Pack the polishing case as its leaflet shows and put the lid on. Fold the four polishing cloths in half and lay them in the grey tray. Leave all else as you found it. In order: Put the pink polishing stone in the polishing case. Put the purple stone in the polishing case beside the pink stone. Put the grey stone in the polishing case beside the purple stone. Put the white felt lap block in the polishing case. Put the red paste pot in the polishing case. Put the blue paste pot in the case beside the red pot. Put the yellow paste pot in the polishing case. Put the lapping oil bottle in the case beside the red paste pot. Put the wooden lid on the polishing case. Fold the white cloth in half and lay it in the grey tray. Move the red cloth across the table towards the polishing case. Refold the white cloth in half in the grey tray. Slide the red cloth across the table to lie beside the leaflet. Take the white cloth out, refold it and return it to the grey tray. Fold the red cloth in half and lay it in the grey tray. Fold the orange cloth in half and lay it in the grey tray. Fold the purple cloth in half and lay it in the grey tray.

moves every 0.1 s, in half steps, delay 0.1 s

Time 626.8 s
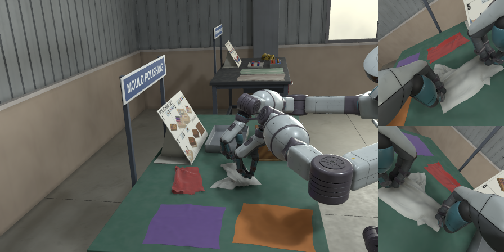C518 R541673646513599505406514470000t518553651i532564655m505565655e636640733 L553672601513599504597486520000t519450652i531436655m506436654e593627491

R509528501500496500500 L517530504
R503524500 L506524499i500502499
Ri500499500m501499500 L500514500
Rt502506499i499493498m501495499
Rt503515496i499487496m501492498
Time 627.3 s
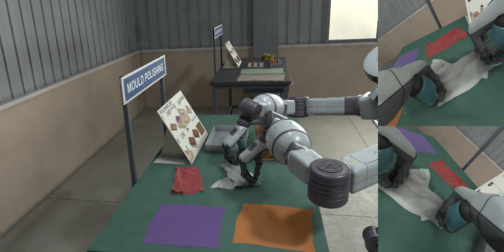C518 R543678646513599505407514467000t518553651i532564655m505565655e638643735 L556678602514599503597486522000t519450652i531436654m506436654e593630492

Rt504523492i498483493m501490496
hold
R500502500t504521492m501491495
Ri495492496 L500502500
R500504500t505519493i494492497 L500504500t502498500
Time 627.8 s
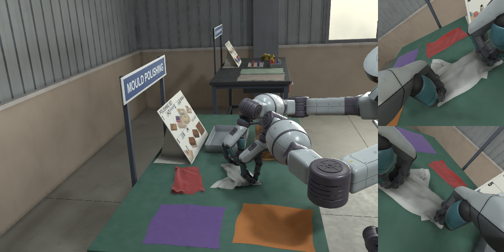C518 R543678646513599505406514467000t519558651i535555652m505564655e638643735 L556678602514599503597486522000t519450652i531436654m506436654e593631492

R500504500t505518493m502490495 L500506500
R500506500i496489495
Ri498487494 L500506500t503491498i499509498m501502499
Lt504483494i498514495m501505497
R500506500 Lt504479492i498517493m501507496
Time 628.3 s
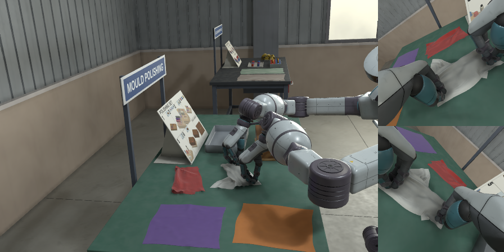C518 R543678646512599505406514467000t518559651i533557653m505564656e638643735 L556678602514599503597486522000t520449652i531438655m506436654e593631492

Lm500506497
hold
hold
Lt505480492
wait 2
Re501478506
Re500458510
Re500448510
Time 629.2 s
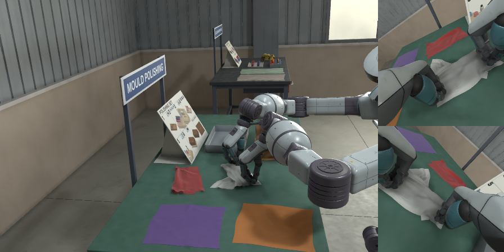C518 R543678646512599505406514467000t519559651i533557653m506564655e638642735 L555679602513599503597486522000t519448652i530438654m506438653e593631492

Re501452508
Re501462506
R501506498498500499500
hold
hold
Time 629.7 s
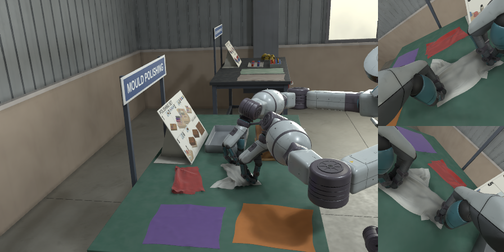C518 R543678646513599506406514468000t519559651i533557653m506564656e638632737 L556679602513599503597486522000t519448652i530438654m506438653e593631492

hold
R504504498498502499500 L501504498498502499500
R508504499498504499500 L502504497498504499500
R514504498500506500500 L505506496500506500500
R519504497500508500500 L506506495500508500500
R525504496501512498500 L507504493498510499500
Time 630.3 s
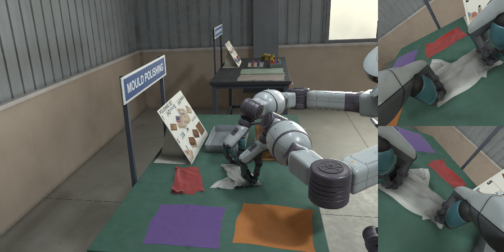C518 R545678646513599505405513470000t519559651i533557653m506564656e639632737 L556679601513599503597486519000t519447652i530438655m506438653e593631492

R529504496500514497500 L509504491498510499500
R529504496500514500500 L510504490501512498500
R532504493500514500500 L510504490501512498500
R534504490500514500500 L511504488498512499500
R535504488500514497500 L511506488498512499500
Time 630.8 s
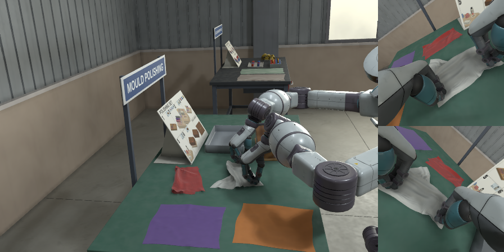C518 R552678645513599503403513481000t519559651i533557653m506565656e641632739 L558679599514599502599486510000t519447652i530438654m506438653e595631488

R535504488500512497500 L511506488500512500500
R535504485501512498500 L512506486500512500500
R536504484500512500500 L514506483498512499500
R535504481500514500500 L515504481500512497500
R537504482500514497500 L515506481500512497500
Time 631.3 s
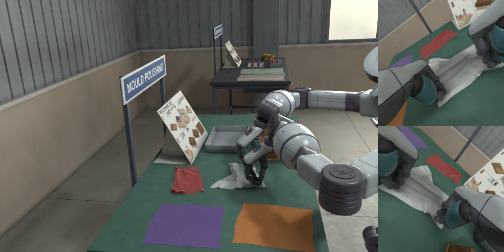C518 R560678641513599502401513492000t519560651i533557653m506565656e642632740 L560679596514599500599486500000t519447652i530438654m506438653e598631483

R535504481501512498500 L515506481500512500500
R535504481501510498500 L515504481500512500500
R534504482500512500500 L518504481500512500500
R537504482498512499500 L518506481500512497500
R537502482498510499500 L520504482500512497500
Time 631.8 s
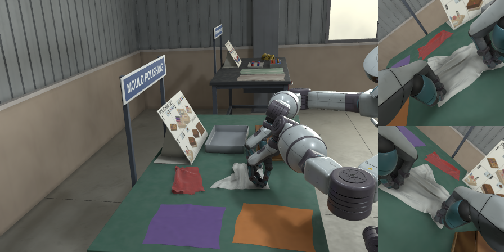C518 R568678637513599500401513503000t519560651i533557653m506565656e641633739 L564679592513599499599487490000t519447652i530438654m506438653e602631477

R535504481501510498500 L521504480498512499500
R535504481501510498500 L522504479500512500500
R535502481501510498500 L524504480500512500500
R537502482498510499500 L524504480498512499500
R533504484500508500500 L523504482498512499500
